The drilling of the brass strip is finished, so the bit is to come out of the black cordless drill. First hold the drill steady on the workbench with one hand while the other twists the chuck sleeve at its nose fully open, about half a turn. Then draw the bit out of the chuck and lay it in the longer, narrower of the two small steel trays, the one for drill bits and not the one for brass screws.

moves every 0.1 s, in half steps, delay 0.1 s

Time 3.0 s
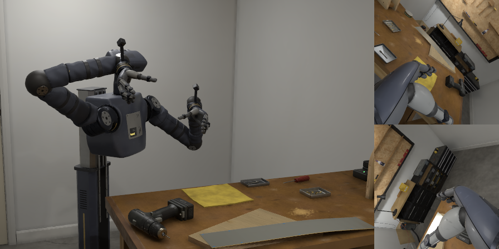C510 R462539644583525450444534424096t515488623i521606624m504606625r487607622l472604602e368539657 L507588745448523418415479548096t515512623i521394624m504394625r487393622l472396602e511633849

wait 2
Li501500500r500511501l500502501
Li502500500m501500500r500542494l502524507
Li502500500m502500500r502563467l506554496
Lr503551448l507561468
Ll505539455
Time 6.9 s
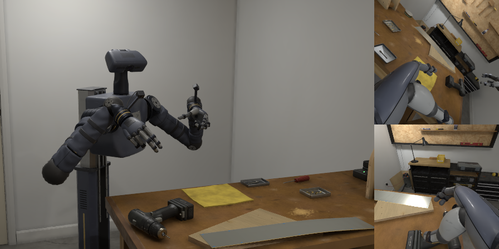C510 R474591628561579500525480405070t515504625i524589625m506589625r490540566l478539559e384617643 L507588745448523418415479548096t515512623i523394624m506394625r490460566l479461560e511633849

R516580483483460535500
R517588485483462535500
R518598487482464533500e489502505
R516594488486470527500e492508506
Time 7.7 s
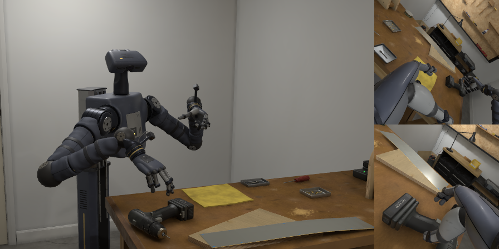C510 R480627623524597501571483431070t515504625i524589625m506589625r490540566l478539559e379621646 L507588745448523418415479548096t515512623i523394624m506394625r490460566l479461560e511633849

hold
hold
hold
R499496498510504498500
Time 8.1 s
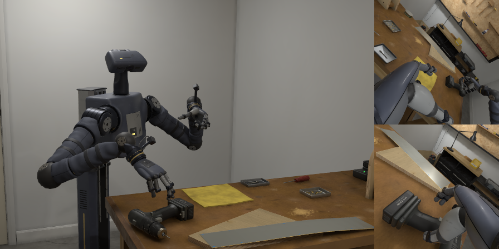C510 R480630623524597501571483431070t515504625i524589625m506589625r490540566l478539559e378622647 L507588745448523418415479548096t515512623i523394624m506394625r490460566l479461560e511633849

R497494499522508496500
R495488503543512493500
R492480506563516488500e519514502
R490468511582518486500e525518501
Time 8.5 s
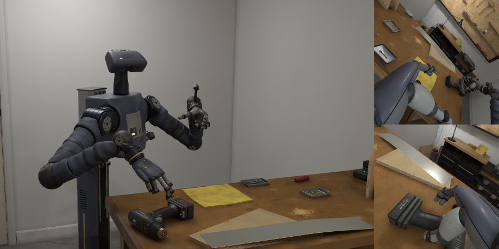C510 R480628624529593522565498424070t515504625i524589625m506589625r490540566l478539559e380622647 L507588745448523418415479548096t515512623i523394624m506394625r490460566l479461560e511633849

R491460518592516485500e528514498
R489456523597514490500e529510495
R487454524598512496500
R488458521597512505500
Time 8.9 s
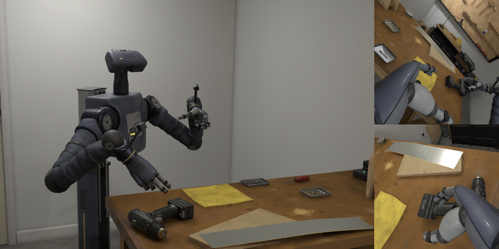C510 R478618630542557571558544431070t515504625i524589625m506589625r490540566l478539559e385626647 L507588745448523418415479548096t515512623i523394624m506394625r490460566l479461560e511633849

R493464519597514514500
R498472514596518521500
R504478509592522527500
R511480504589526533500
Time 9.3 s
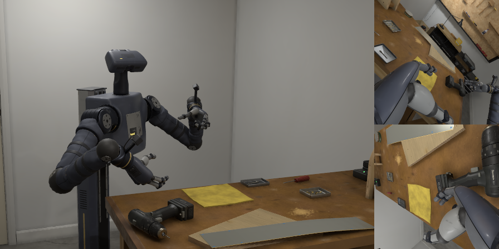C510 R477609634550502587544586473070t515504625i524589625m506589625r490540566l478539559e389626646 L507588745448523418415479548096t515512623i523394624m506394625r490460566l479461560e511633849

R515482499589528538500
R519484498589530538500
R523484498587532539500
R525480497587532539500
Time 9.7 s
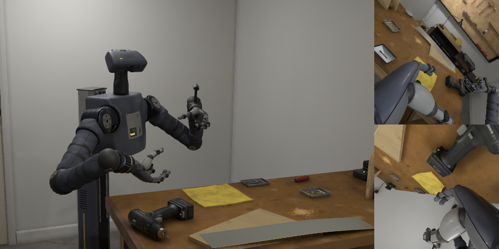C510 R481603633571468563518594529070t515504625i524589625m506589625r490540566l478539559e390627647 L507588745448523418415479548096t515512623i523394624m506394625r490460566l479461560e511633849

R526478494588532536500
R526478494589530533500
R524480495591528533500e488518517
R525480497593526529500
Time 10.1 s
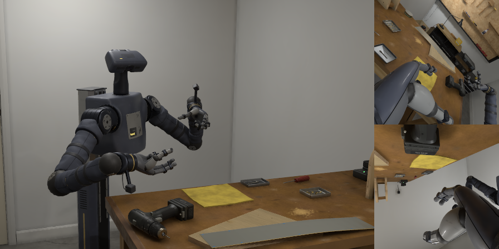C510 R488598630591462519509561579070t515504625i524589625m506589625r490540566l478539559e387629649 L507588745448523418415479548096t515512623i523394624m506394625r490460566l479461560e511633849

R526482499593524525500
R529484500594524522500
R532488503595524519500
R536498505595526513500
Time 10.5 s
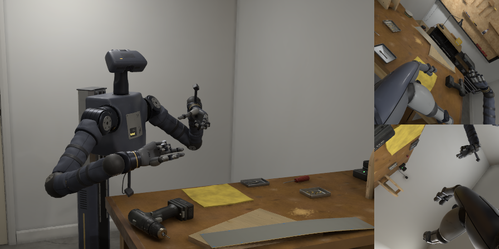C510 R495595628596481480520498598070t515504625i524589625m506589625r490540566l478539559e384632652 L507588745448523418415479548096t515512623i523394624m506394625r490460566l479461560e511633849

R539508508595528508500
R540520510588532505500
R541532512579538503500
R531540505567546502500
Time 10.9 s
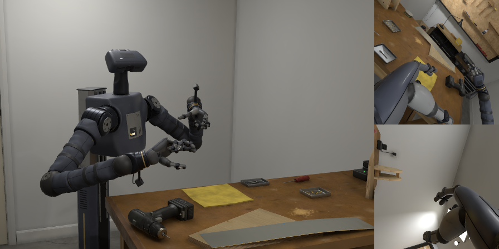C510 R503599629589510456541441569070t515504625i524589625m506589625r490540566l478539559e379632654 L507588745448523418415479548096t515512623i523394624m506394625r490460566l479461560e511633849

R517546494556552502500e495462476
R503550483549556506500e516490486
R485558472550564516500e530518497
R465564468555568527500e540520496
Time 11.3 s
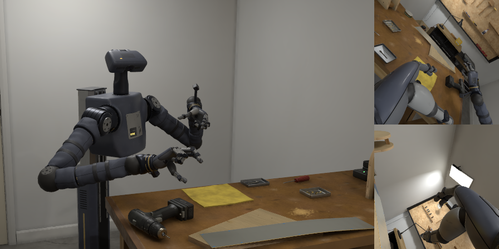C510 R505610626566536434560422519070t515504625i524589625m506589625r490540566l478539559e378626650 L507588745448523418415479548096t515512623i523394624m506394625r490460566l479461560e511633849

R447566481558562539500e543500484
R435562498557554546500e544488477
R436550515551540547500e543486478
R446534526539526541500e534486482
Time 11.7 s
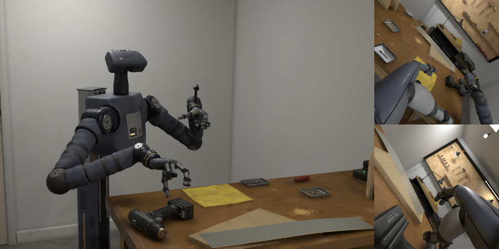C510 R491625623521576439575447460070t515504625i524589625m506589625r490540566l478539559e386627648 L507588745448523418415479548096t515512623i523394624m506394625r490460566l479461560e511633849

R462520522525514530500e523490487
R476508516514506520500
R488502508507502510500
hold
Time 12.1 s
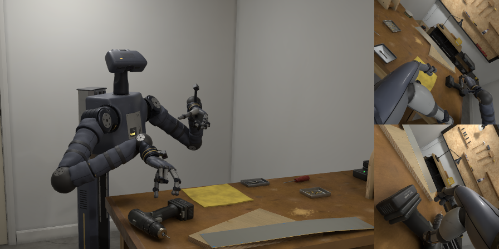C510 R483630628500588452578470446070t515504625i524589625m506589625r490540566l478539559e391625645 L507588745448523418415479548096t515512623i523394624m506394625r490460566l479461560e511633849

hold
hold
R503506496503500501500
R503514492505502502500
R504528485512506506500
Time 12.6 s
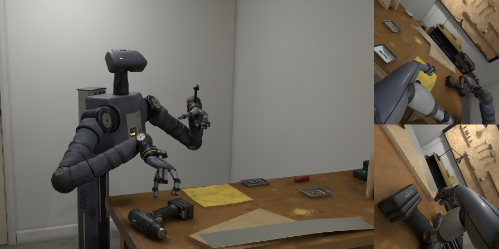C510 R483630628499588453578471445070t515504625i524589625m506589625r490540566l478539559e392625645 L507588745448523418415479548096t515512623i523394624m506394625r490460566l479461560e511633849

R504538480518508509500
R504546480518506509500
R501548484512504507500t500503499i500494500m500496500
R499542487t500504499m500495500
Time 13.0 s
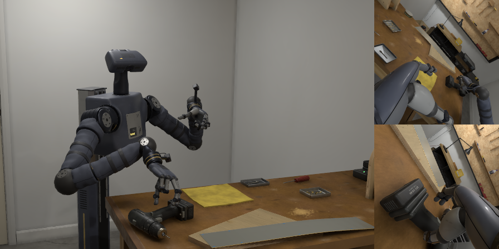C510 R484638624492593463577482439070t515504625i524589625m506589625r490540566l478539559e394627646 L507588745448523418415479548096t515512623i523394624m506394625r490460566l479461560e511633849

R498532492t500505500m500495500
R497522495t500506500i499497500
R498514496t501516499i499492500m500493499r500500498l501500498
Rt500507500i500492500m500493500r500499500l501500500
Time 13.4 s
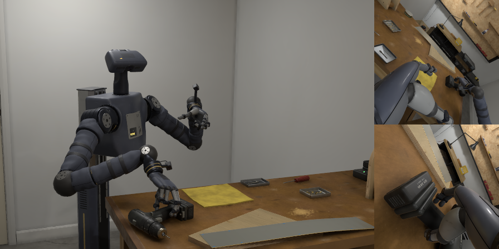C510 R483646622491593465577485438059t515510624i524583625m506584625r490540566l478539559e393629647 L507588745448523418415479548096t515512623i523394624m506394625r490460566l479461560e511633849

Rt500511500i500488500m500488500r500500501
Rt500497500i500490500m500489500r500500501l500500501
Rt500501500i500499500m500495500
Rt501520496i499493498m500494497r500500498l500500499
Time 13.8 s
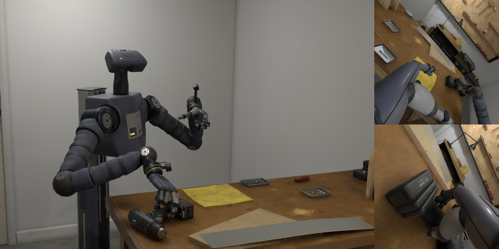C510 R483646622491593465577484438043t515516624i524574625m506575625r490540566l479539559e392629647 L507587745448523418415479548096t515512623i523394624m506394625r490460566l479461560e511633849

Rt503539489i498486496m500488495r500500497l500500497
Rt505547482i498480494m500483493r500500497l501500497
R501498502t504544483m499481493r500500497
R500498509500496500500t504546482i498476493m499478492r500500497l501501498
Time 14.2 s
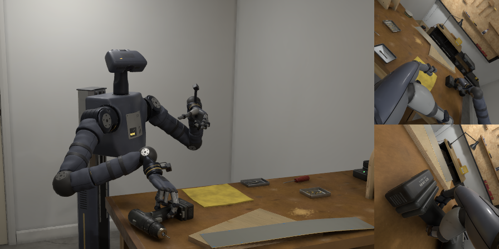C510 R483647622491593465577485438040t516518624i524573625m506574625r490540563l479539557e392629647 L506588745448523418415479548096t515512623i523394624m506394625r490460566l479461560e511633849

R500498518500490500500t504545482r500500497l501501498
R496498537500482500500r500500497l500500498
R491498555500472500500r500500497l500500498 L498500501t500496501i500507501m500504500
R488498568500460500500 L500500491501502497500t500488501i500515501m500512500
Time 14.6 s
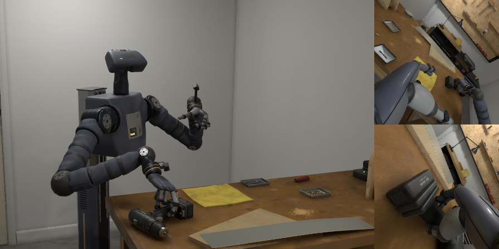C510 R483647626493593464581484443039t516519624i524573625m506574625r490540560l479540554e390629647 L507588745448523418415479548096t515512623i523394624m506394625r490460566l479461560e511633849

R487498575500452500500r500501498l500501498 L502502472502504495500i501514501m500512500
R487498575501448502500 L508508443504506489500t500487500i501511500m500512500
R489498570501446502500 L512516417507510481500t500488500i500511500m500512500
R490498564502446499500r500501499l500501499 L516524397511514473500t500487500i500509500m500512500
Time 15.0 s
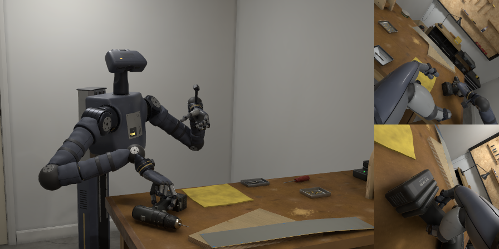C510 R480646641505593464595484473039t516519624i524573625m506574625r490541558l479541552e378622648 L507589738447527420415482550076t515499624i524410626m506407625r490460566l479461560e514633843

R489498561502446499500 L517534386515518466500t500494500i500504500m500505500
R490498558500446500500 L516542384517522461500t500495500i500502500m500505500
R489498556500446500500r499501499 L515548387517524457500t500491499i500505499m500505499r500500499l500500499e524474405
R489500552501446502500 L516556389518524454500t500498500i500501500m500503500r500500499e516474406
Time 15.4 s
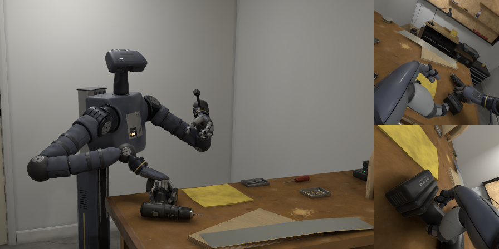C510 R479646654519593469598484512039t516519624i524573625m506574625r490541557l478542551e369615648 L511596715445547431421496561056t515488624i524419626m506417625r490460566l479461560e522628823

R490500549501446502500 L514562389519524456500t501489499i499506499m500506499r500500499l500500499
R493498545500446500500 L512566395517522457500t500503500i500498500m501499500r500500501
R492498544502448499500 L512570399514520460500r500500501
R493498537502456499500 L508576405512518465500m500497501l500500501
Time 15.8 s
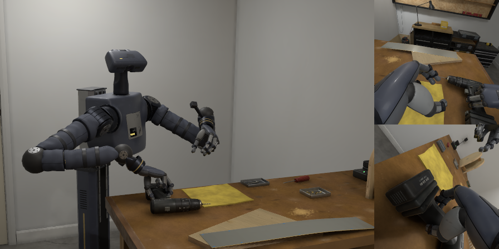C510 R477646665529593478586485549039t517519624i524573625m506573625r490542556l478542551e366607647 L514610692453572449434510575042t516480624i523423625m506423625r490460566l479461559e525622804

R496498529500464500500 L506578413511516471500
R496498520500474500500 L501574431507510481500
R497498512500484500500 L499562452504504489500e476516463
L498546472
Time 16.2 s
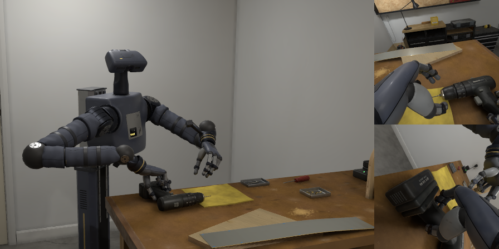C510 R476646671534593486571485569039t517519624i524573625m506573625r490542556l478542551e367603645 L516625676463584460446516583051t515486624i524420625m506420626r490460566l479461560e522619789

L496528486
L496514497
hold
L501500502
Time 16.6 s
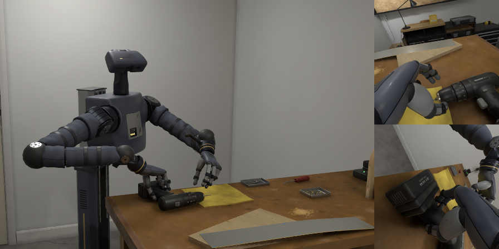C510 R476646672534593488568485572039t517519624i524573625m506573625r490542556l478542551e367603645 L515634670465585462448516584051t515486624i524420625m506420626r490460566l478461560e519622786

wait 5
L499498503
hold
hold
L500498500
L500500500496500497500
L496506500493500494500
L494516501485502492500
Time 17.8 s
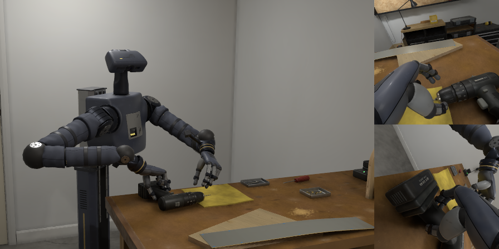C510 R476646672534593488568485572039t517519624i524573625m506573625r490542556l478542551e367603645 L515634670466585461447517583051t515486624i524420625m506420626r490460566l479461560e519622787

R499498503 L490524498476502487500
L489532496473502484500
L490534494469502481500
L490532494472502482500
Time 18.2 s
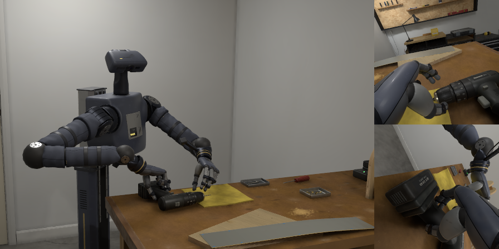C510 R476646672534593488568485572039t517519624i524573625m506573625r490542556l478542551e367603645 L514639669473581449451534580051t515486624i524420625m506420626r490460566l479461560e516630791

L491526495476502487500
L496520495481502489500
L498514496488500493500
Rt502545482m499479493r500501499 L499506498494500496500t500491501i500508501m500509500
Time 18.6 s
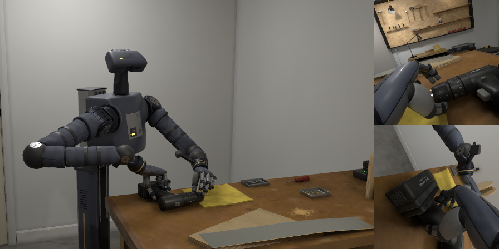C510 R476646672534593488568485572039t517519624i524573625m506573625r490542556l478542551e367603645 L512645667481574435457553573051t515486624i524420625m506420626r490460566l479461560e511638795

Lt500488501i500512501m500512500
Lt500488500i500512500m500512500
Lt500493499i500503499m500503499r500500499l500500499
Lt502474493i498512496m500512495r500500497l500500498
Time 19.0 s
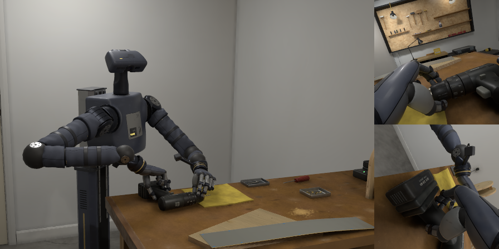C510 R476646672534593488568485572039t516518624i524573625m506573625r490543556l478542551e367603645 L512645666482572433458556572039t515482625i524428626m506429626r490460566l478461560e510639795

Lt504458484i497521493m499520491l501500497
Lt505451479i497525492m499523490r500500497
Lr500500497l501499497
L502498499504500503500r500500497
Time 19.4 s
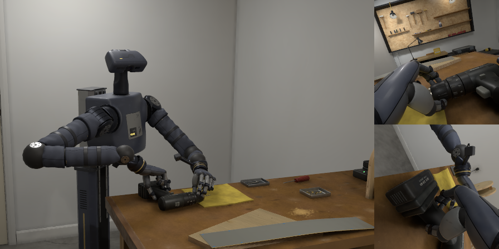C510 R476646672534593488568484572039t516518624i524573625m506573625r490543556l478542551e367603645 L512645667481572433458555572036t516480625i524429625m505430625r490460563l479461557e510639795

L501496497512500507500r500500497l500500498
L504496494527500516500r500500497l500500498
L506496490543500526500t505453480i497523493l500500498e531438452
L509496487555498532500t505455481i498521493m500521491r500499497l500499498e525424435
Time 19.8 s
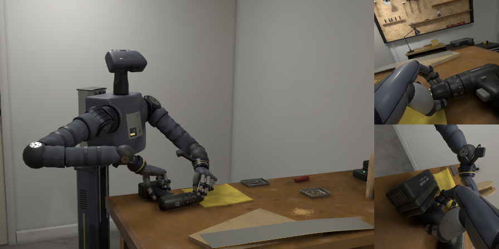C510 R476646672534593488568484572039t516519624i524573625m506573625r490543556l478542551e367603645 L512645666475579444454541579035t515480625i524429625m505430625r490460559l479460554e513634793

L507496488560500534500t505458483i498520494m500519492l500499498e522406425
L507498488560500534500t505460485i498518495m500518493e518388421
L507500488560500534500t504461486i497517495m500517493r499499499l500499499e500380411
L508500489551500529500t504462487m500516494l500499499e480398415
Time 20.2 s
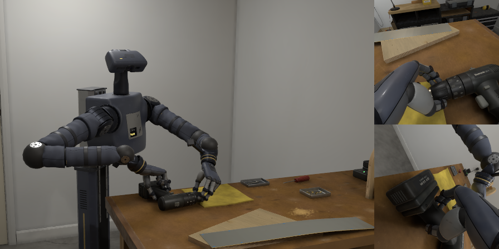C510 R476646672534593488568485572039t516519624i524573625m506573625r490543556l478542551e367603645 L513645665456586475449499586036t515480625i524430625m506430625r491459557l478459552e518615778

L506500493536500521500t504463487i498516496r499499499e470430432
L505498496523500511500t502480496i499508499m500508498e472458454
Lt500499500i501500500m500501500r501501500l500501501
Lt500501500i500499500m500499500r501501501
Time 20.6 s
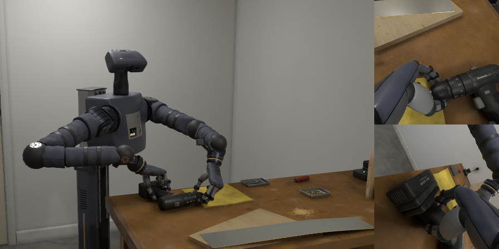C510 R476646672534593488568484572039t516519624i524573625m506573625r490543556l478542551e367603645 L513645664442581500453466581037t515481625i524429626m506429626r490458556l478458551e513600764

Lt500502500i500497500m500497500
Rt501545482 Lt500502499i500496499m500496499
Lt500507499i500493500m500493500r500500502l501500501
Lt500504499i500496500m500496500l500500503
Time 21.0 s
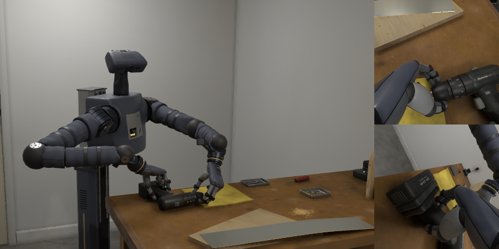C510 R476646672534593488568484572039t516519624i524573625m506573625r490543556l478542551e367603645 L514645664442581500452466581044t515485625i524426625m506426625r491459557l478459552e512599763

Lt500500499r499500504l500501503
L499498503495500498500t500499500i499499500m500498500r499501504
R499498503500498500500 L497498504485498492500t500499500l501502503e530500530
L499498507472498482500t500499501r500500502l501501503e549498561
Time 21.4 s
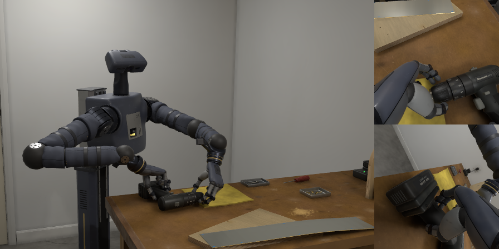C510 R476646672534593488568484572039t516519624i524573625m506573625r490543556l478542551e367603645 L514645664443582498452469582050t515487624i524422625m506422626r490460562l478460555e513600764

L497500512457500474500i500499500r500500502l501501503
L494500516446500470500t500499500r500500502
L492500515443500469500r500500502l500500502
L488502512443502469500r500500502
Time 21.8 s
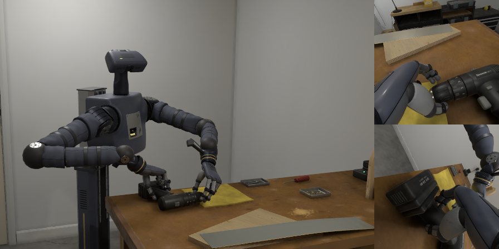C510 R476646672534593488568484572039t516519624i524573625m506573625r490543556l478542551e367603645 L514645665461587469449507586051t515486625i524421625m506421626r490460564l479461559e524602779

L487502510446502470500e485610562
L492504511450500473500t500497500i500501500m500502500e461632554
L498504510461498479500t501484498i500508499m500508498r500499499l501499499e456608538
L501504506475498485500t500495500i500506500m500506500r500499500l501500500e462572522
